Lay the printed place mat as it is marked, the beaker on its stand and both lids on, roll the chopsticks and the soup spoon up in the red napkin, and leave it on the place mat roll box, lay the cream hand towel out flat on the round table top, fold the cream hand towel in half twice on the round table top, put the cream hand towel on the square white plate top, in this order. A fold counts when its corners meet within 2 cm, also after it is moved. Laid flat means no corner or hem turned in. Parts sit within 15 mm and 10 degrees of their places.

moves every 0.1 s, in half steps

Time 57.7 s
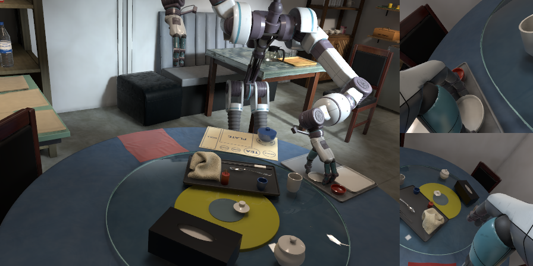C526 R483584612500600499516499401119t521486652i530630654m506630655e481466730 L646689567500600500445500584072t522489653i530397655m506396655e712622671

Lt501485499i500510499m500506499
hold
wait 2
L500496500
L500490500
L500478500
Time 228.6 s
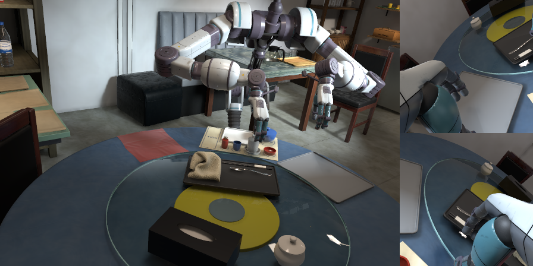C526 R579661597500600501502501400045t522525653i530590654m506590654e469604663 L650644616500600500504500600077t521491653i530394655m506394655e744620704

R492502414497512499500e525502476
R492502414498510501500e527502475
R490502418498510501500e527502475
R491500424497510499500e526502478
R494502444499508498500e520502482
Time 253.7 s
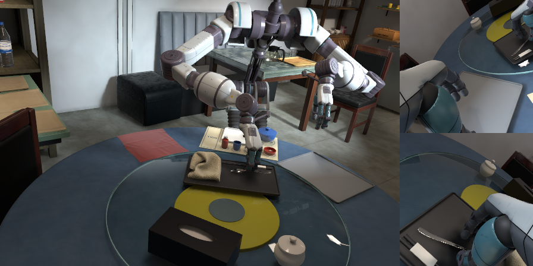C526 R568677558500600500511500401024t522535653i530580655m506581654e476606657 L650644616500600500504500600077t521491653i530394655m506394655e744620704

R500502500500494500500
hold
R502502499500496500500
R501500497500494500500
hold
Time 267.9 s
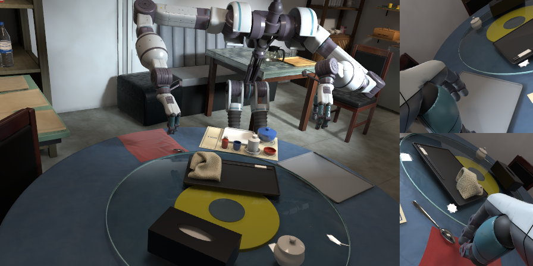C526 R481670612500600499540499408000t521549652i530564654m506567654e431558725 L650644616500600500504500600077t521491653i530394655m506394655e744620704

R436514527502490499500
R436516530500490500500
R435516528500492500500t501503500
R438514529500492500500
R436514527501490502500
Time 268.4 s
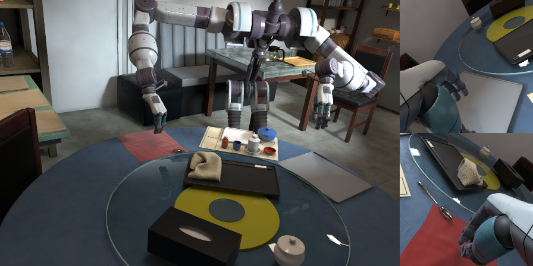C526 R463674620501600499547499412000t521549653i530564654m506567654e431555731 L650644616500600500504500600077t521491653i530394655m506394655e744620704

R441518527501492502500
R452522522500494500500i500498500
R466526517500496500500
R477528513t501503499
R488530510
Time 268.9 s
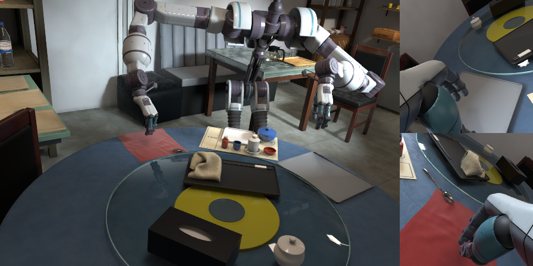C526 R453679624500600499551499414000t521550653i530564655m506567654e430556734 L650644616500600500504500600077t521491653i530394655m506394655e744620704

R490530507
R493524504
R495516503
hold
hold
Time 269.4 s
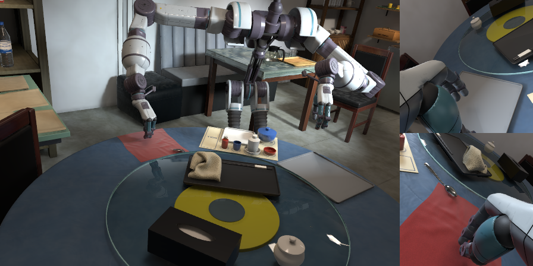C526 R452685625500600500551500414000t521550653i530564655m506567654e430558732 L650644616500600500504500600077t521491653i530394655m506394655e744620704

R498500501
hold
hold
R503494501t500497501i500503501m500505502
R508488502t500473505i501527505m499524505
R517478503t499451502i500554502m499549503
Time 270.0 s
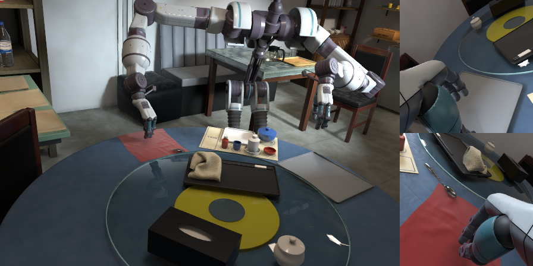C526 R452684626500600500551500414010t521542655i531573657m506575657e430557733 L650644616500600500504500600077t521491653i530394655m506394655e744620704

R524470504t501445497i499556497m500550499
R527468501t501462494
R532476501502502499500i499516496m501519496
R535486499502506499500t500493498m500509498
R541494497502508499500
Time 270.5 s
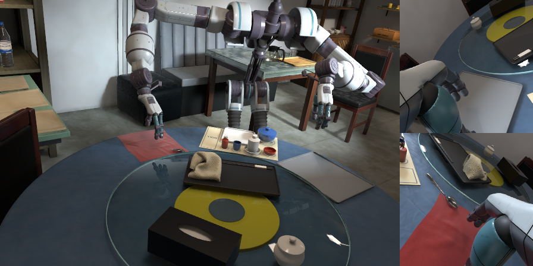C526 R459677626500600500549500413119t521487652i530629654m506629655e431553734 L650644616500600500504500600077t521491653i530394655m506394655e744620704

R543498496500508500500
R542500494500508500500
R540500495500508500500
R541500497500508500500
R541500497500508500500
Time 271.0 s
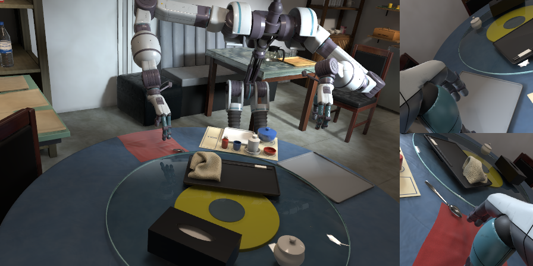C526 R469677625500600501543500410119t521486652i530628654m506630655e431551731 L650644616500600500504500600077t521491653i530394655m506394655e744620704

R541500497500508500500
R540500495500508500500
R543500496502508499500
R542500494502508499500
R540500495500508500500
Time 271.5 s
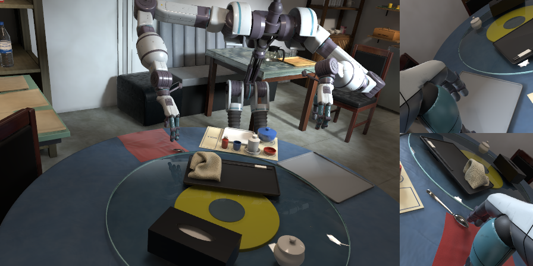C526 R480677624500600501536501407119t521486652i530628654m506630655e431553728 L650644616500600500504500600077t521491653i530394655m506394655e744620704

R540498495498508501500
R541500497501508502500
R543500496501508502500
R543500496500508500500
R540500495500508500500
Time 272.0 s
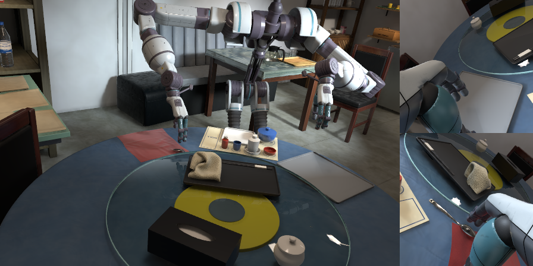C526 R490677623500600502530502405119t521486652i530628654m506630655e431558726 L650644616500600500504500600077t521491653i530394655m506394655e744620704

R540498495500508500500
R540500495502508499500
R541500497502506499500
R541500497500506500500
R543500496500508500500
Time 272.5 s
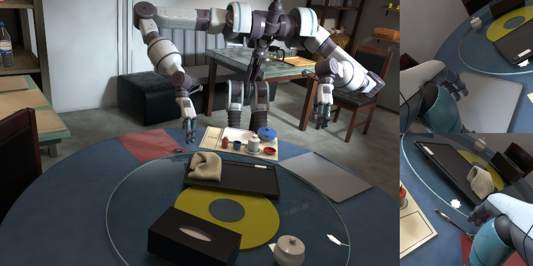C526 R501677622500600502523502403119t521486652i530628654m506630655e432562722 L650644616500600500504500600077t521491653i530394655m506394655e744620704

R540500495500508500500
R540500495501508502500
R536502496501506502500
R529506498500506500500
R518514498
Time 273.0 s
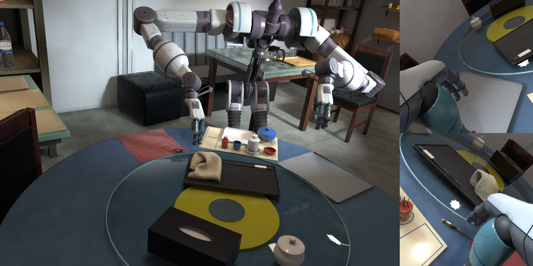C526 R510678621500600503517503401119t521486652i530628654m506630655e433568716 L650644616500600500504500600077t521491653i530394655m506394655e744620704

R507518500
R503516501
R500512500
hold
hold
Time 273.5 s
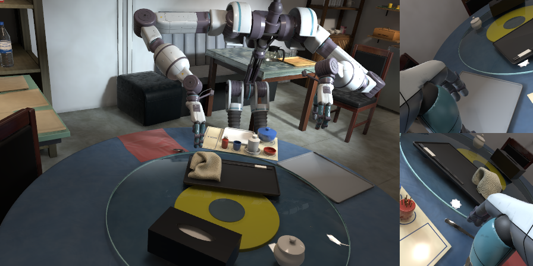C526 R511681621500600503516503401119t521486652i530628654m506630655e433570715 L650644616500600500504500600077t521491653i530394655m506394655e744620704

hold
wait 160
R500502500
R501506502
R499510503
R499514503
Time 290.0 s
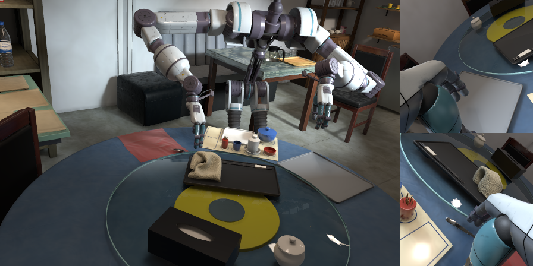C526 R511682622500600503516503401119t521486652i530628654m506630655e433570714 L650644616500600500504500600077t521491653i530394655m506394655e744620704

R499514503
R501514502
R500514500
R500514500
R500512500
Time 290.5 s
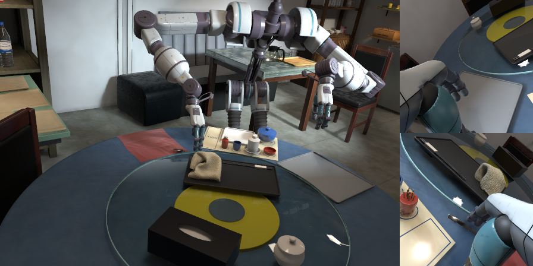C526 R511686622500600503516503401119t521486652i530628654m506630655e434571713 L650644616500600500504500600077t521491653i530394655m506394655e744620704

R500512500
R500512500
R500512500
R500512500
R500510500
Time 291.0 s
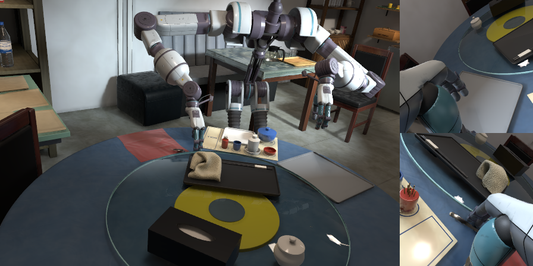C526 R511689622500600503516503401119t521486652i530628654m506630655e434573712 L650644616500600500504500600077t521491653i530394655m506394655e744620704

R500508500
hold
hold
R500500500
hold
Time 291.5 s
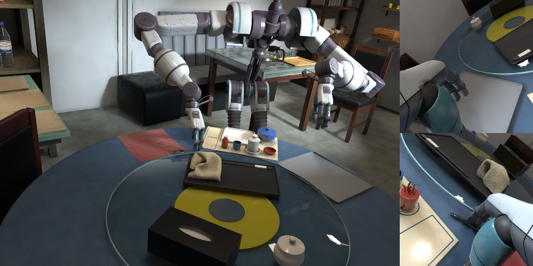C526 R511690622500600503516503401119t521486652i530628654m506630655e434574712 L650644616500600500504500600077t521491653i530394655m506394655e744620704

hold
hold
hold
hold
hold
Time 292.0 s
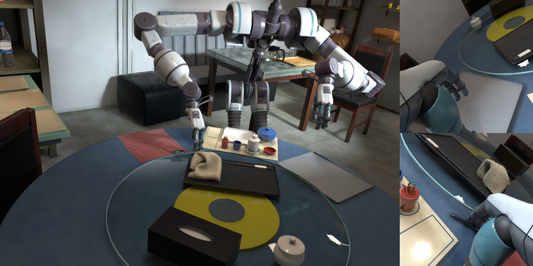C526 R511690622500600503516503401119t521486652i530628654m506630655e434574712 L650644616500600500504500600077t521491653i530394655m506394655e744620704

hold
hold
hold
hold
hold
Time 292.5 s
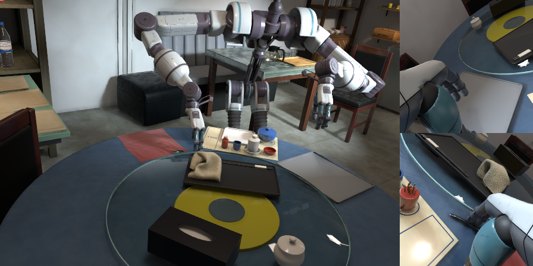C526 R511690622500600503516503401119t521486652i530628654m506630655e434574712 L650644616500600500504500600077t521491653i530394655m506394655e744620704

hold
hold
hold
hold
hold
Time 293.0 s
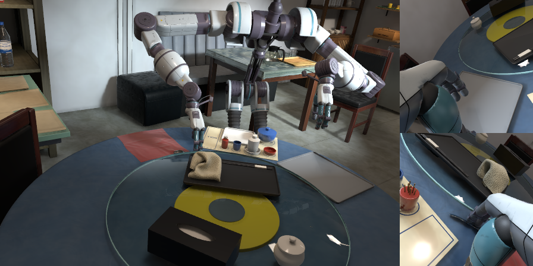C526 R511690622500600503516503401119t521486652i530628654m506630655e434574712 L650644616500600500504500600077t521491653i530394655m506394655e744620704

hold
hold
hold
hold
hold
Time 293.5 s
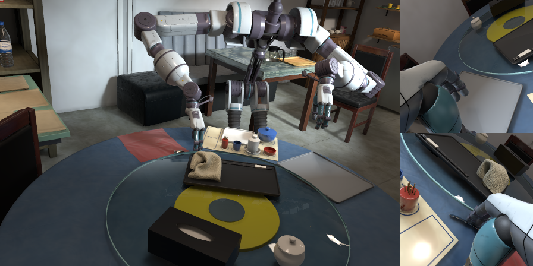C526 R511690622500600503516503401119t521486652i530628654m506630655e434574712 L650644616500600500504500600077t521491653i530394655m506394655e744620704

hold
hold
hold
hold
hold
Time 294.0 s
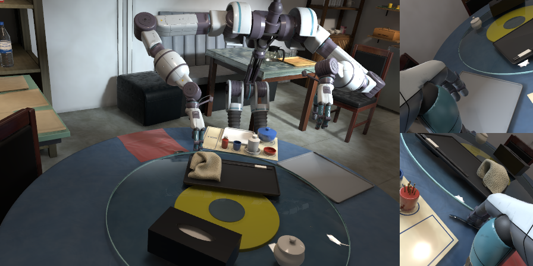C526 R511690622500600503516503401119t521486652i530628654m506630655e434574712 L650644616500600500504500600077t521491653i530394655m506394655e744620704

hold
R499502503
hold
R497502507
R495502508
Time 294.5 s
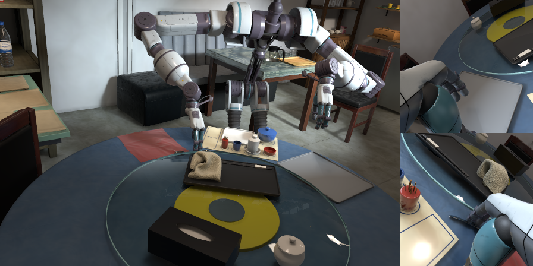C526 R511690623500600502516502401119t521486652i530628654m506631654e434573712 L650644616500600500504500600077t521491653i530394655m506394655e744620704

R493502512m500499500
R494502513
R494502516m500498500
R492502517
R492502517
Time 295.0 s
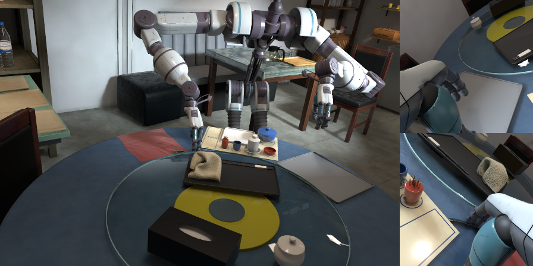C526 R509690626500600502516502401119t521486652i530628654m506631654e433571715 L650644616500600500504500600077t521491653i530394655m506394655e744620704

R492502517
R492502517
R492502517
R492502517m501498501
R492502517i500502499
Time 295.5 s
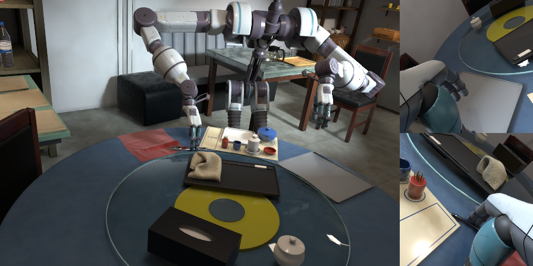C526 R507690630500600502516502401119t521486652i530628654m506631654e433568717 L650644616500600500504500600077t521491653i530394655m506394655e744620704

R492502517
R491502515i501503499
R493502512m499498500
R495502508
Ri500502499
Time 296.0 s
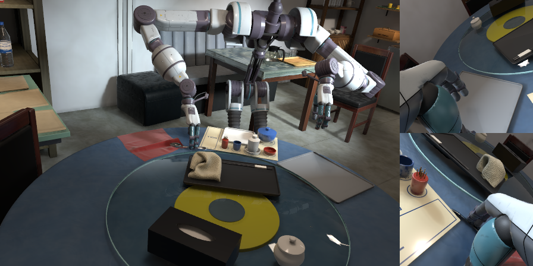C526 R506690633500600502516502401119t521486652i530630653m506630654e432566719 L650644616500600500504500600077t521491653i530394655m506394655e744620704

hold
hold
hold
hold
Ri500504498
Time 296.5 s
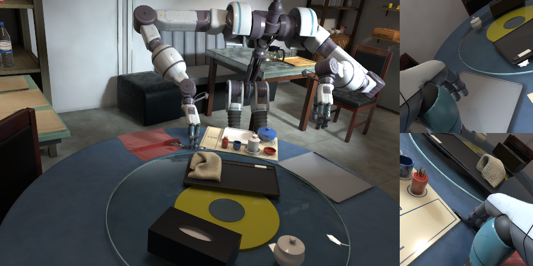C526 R506690633500600502516502401119t521486652i530627654m506630654e432566719 L650644616500600500504500600077t521491653i530394655m506394655e744620704

Ri500503499
hold
Rm500499501
Ri500502499
hold
hold
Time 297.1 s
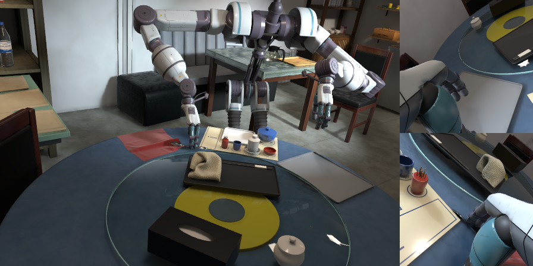C526 R506690633500600502516502401119t521486652i530627654m506630655e432566719 L650644616500600500504500600077t521491653i530394655m506394655e744620704

hold
Rm499500500
Rm500501500
Ri500505498
Ri500506498
Ri500507498
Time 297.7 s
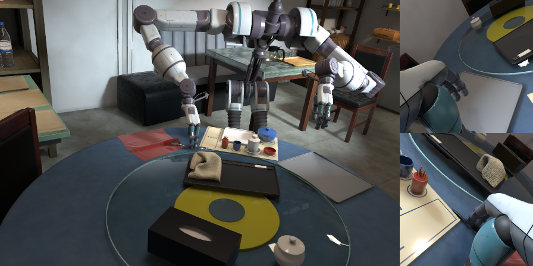C526 R506690633500600502516502401119t521486652i530628654m506630655e432566719 L650644616500600500504500600077t521491653i530394655m506394655e744620704

Ri500505498
Ri500501500
Rm500501499
hold
Ri500499500
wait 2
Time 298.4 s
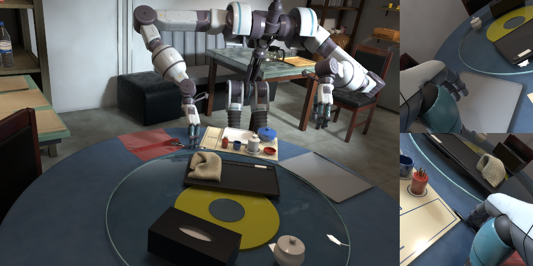C526 R506690633500600502516502401119t521486652i530630653m506630654e432566719 L650644616500600500504500600077t521491653i530394655m506394655e744620704

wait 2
R500500500m500500501
R500496500
R501490497
R501486497
R499482496
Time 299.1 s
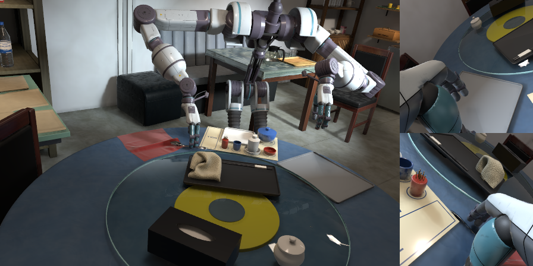C526 R506688633500600503516503401119t521486652i530630653m506630655e432565720 L650644616500600500504500600077t521491653i530394655m506394655e744620704

R501478494
R499474491
R498474487
R497478481500502500500
R497482473500504500500
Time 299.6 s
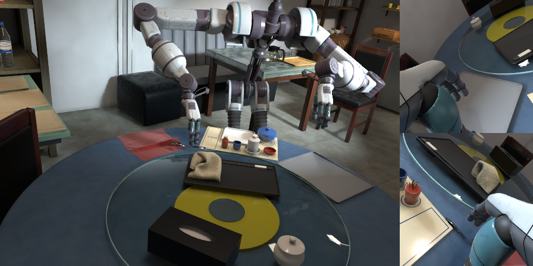C526 R506682630500600503516503401119t521486652i530630653m506630655e432563721 L650644616500600500504500600077t521491653i530394655m506394655e744620704

R497490466497506499500
R496496462497508499500
R496498462497508499500
R496498464497508499500
R497498473
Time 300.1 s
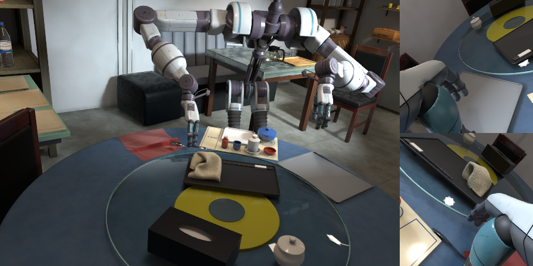C526 R505681620501600501509501400119t521486652i530630653m506630655e432566718 L650644616500600500504500600077t521491653i530394655m506394655e744620704

R500500481498502501500
hold
hold
hold
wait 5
Ri498500500m500490500
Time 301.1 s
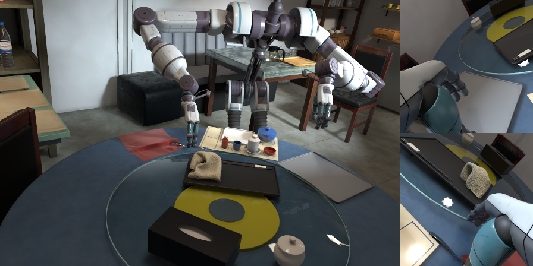C526 R505681619500600500509500400119t521486652i530630653m506630655e433568716 L650644616500600500504500600077t521491653i530394655m506394655e744620704

Ri496500500m500457491
Ri493500500m501433465
Ri494499500m502442446
Ri496499500m501470456
Rm500494476
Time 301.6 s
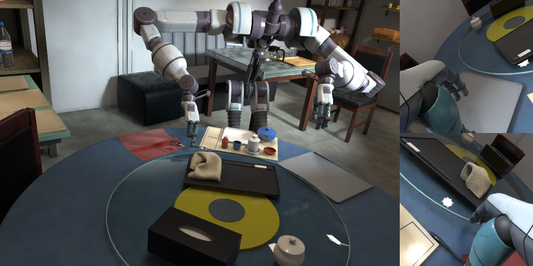C526 R505681619500600500509500400085t521486652i522629653m508555601e433568716 L650644616500600500504500600077t521491653i530394655m506394655e744620704

Rm501498489
hold
hold
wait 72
R500500500500502500500t500508502i500497501
Rt500512502i500494502
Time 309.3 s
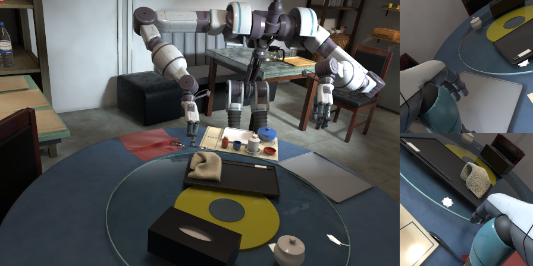C526 R505681619500600500508500400083t521488652i522629653m508554593e433568716 L650644616500600500504500600077t521491653i530394655m506394655e744620704

R500502500500502500500t500514501i500491501
R498502501500504500500t500512500i500490501
R498504501t500510500i500490500
R499504503500504500500t500509500i500491500
R501504502500504500500t500509498i500490500
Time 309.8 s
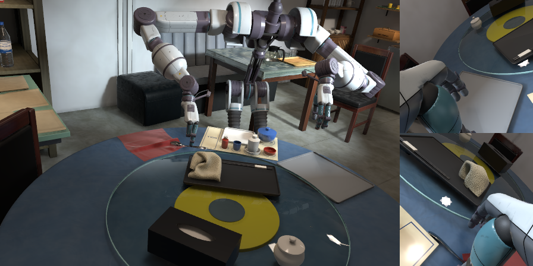C526 R504681619500600500506500400057t522506653i522614655m508554593e433568716 L650644616500600500504500600077t521491653i530394655m506394655e744620704

R501504502500504500500t501510491i500490497
R500504500500504500500t502511484i500489491
R498504501500504500500t502509482i501490486
R498504501500504500500t501506488i502491484
R499504503500504500500t500507495i502492489
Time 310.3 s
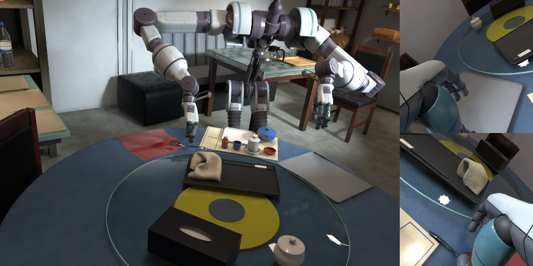C526 R504682619500600500502500400030t524523634i523594640m508554593e433569716 L650644616500600500504500600077t521491653i530394655m506394655e744620704

R501504502500504500500t500509499i502491495
R501502502498506501500t500510500i501490499
R500502500t500506500i501490500
R498504501500504500500i500495500
R498504501500504500500t500504500i500496500
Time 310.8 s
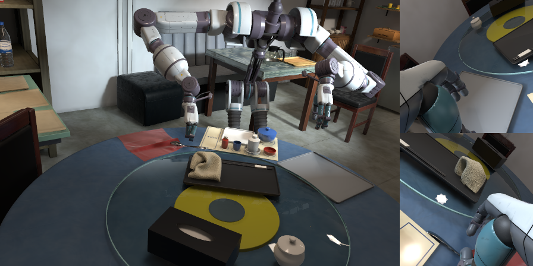C526 R504683620500600500498500400012t524534633i526580635m508554593e433569715 L650644616500600500504500600077t521491653i530394655m506394655e744620704

R499504503500504500500t500497499i500498499m500500499
R499504503500504500500t500497500i500499500
R498504501500504500500t501500500
R498504501500504500500t500503500
R498504501500504500500t500504500m500500501
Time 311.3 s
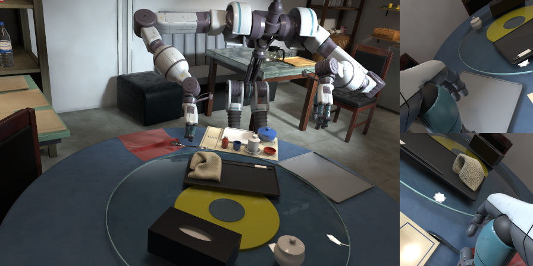C526 R504684620500600500494500400011t524535633i526579635m508554592e433570715 L650644616500600500504500600077t521491653i530394655m506394655e744620704

R501504502500506500500t500502499i500497499m500500499
R501504502t500501500i500499500m500500501
R501504502501504502500m500501500
R498504501501504502500t500502499i500498499m500500498
R498504501500504500500t500499500i500501500m500500501
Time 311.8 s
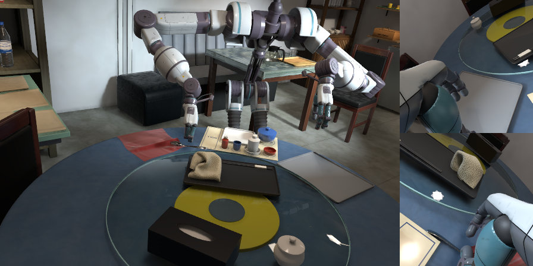C526 R504685620500600500490500400008t524537633i526578635m508555592e433571714 L650644616500600500504500600077t521491653i530394655m506394655e744620704

R498504501500504500500t500500501m500500501
R499504503500504500500t500500501
R501502502500504500500
R501504502500504500500
R500504500500504500500
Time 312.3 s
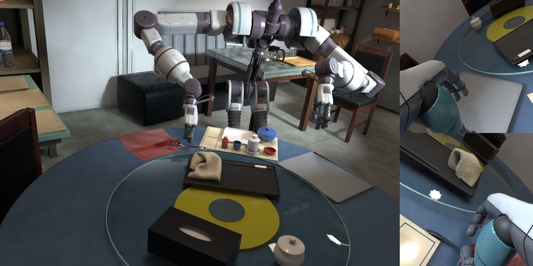C526 R504686621500600500487500401008t524538633i526579635m508554593e434572714 L650644616500600500504500600077t521491653i530394655m506394655e744620704

R498506501
R498508501500502500500
R501510502
R502510499
R500510500
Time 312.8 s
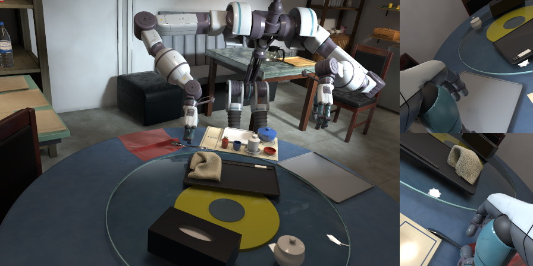C526 R504688621500600500485500401008t524538633i526579635m508554593e434573713 L650644616500600500504500600077t521491653i530394655m506394655e744620704

R500510500
R500510500
R499508498
R498510501
R500508500
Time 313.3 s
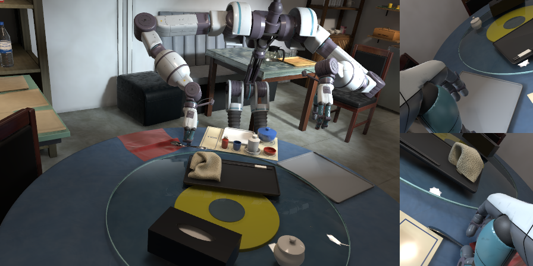C526 R504690621500600500485500401008t524538633i526579635m508554593e434574712 L650644616500600500504500600077t521491653i530394655m506394655e744620704

R500508500
hold
hold
hold
R500502500
hold
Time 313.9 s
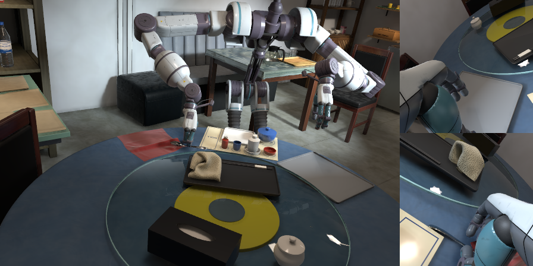C526 R504692621500600500485500401008t524538633i526579635m508554593e434575712 L650644616500600500504500600077t521491653i530394655m506394655e744620704

R501506502
R503506501
R503508501
R500506500
R500506500
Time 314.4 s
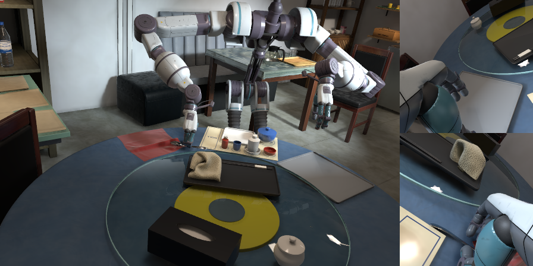C526 R504693621500600500485500401008t524538633i526579635m508554593e434576711 L650644616500600500504500600077t521491653i530394655m506394655e744620704

R500504500
hold
hold
hold
R500502500
hold
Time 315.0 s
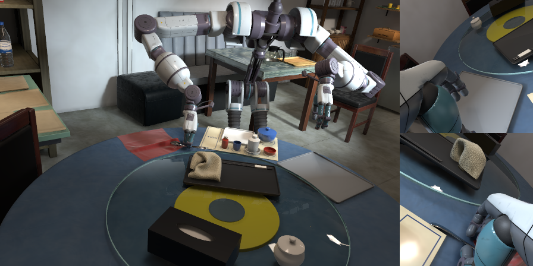C526 R504694621500600500485500401008t524538633i526579635m508554593e435576711 L650644616500600500504500600077t521491653i530394655m506394655e744620704

R500504500
R500504500
hold
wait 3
R500502500
hold
